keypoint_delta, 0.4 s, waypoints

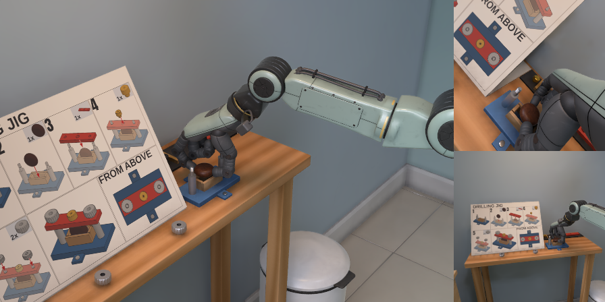R -44 770 1215, -2 100 1, -92 -2 39, 20, tips 23 29 129, 23 83 130, 8 54 76, -14 52 67. Base. Camera 801, 0 51 86, 100 0 0

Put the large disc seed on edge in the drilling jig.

R500501500505500498496500502t500499500i500502500m500499501r500500500 B500500500
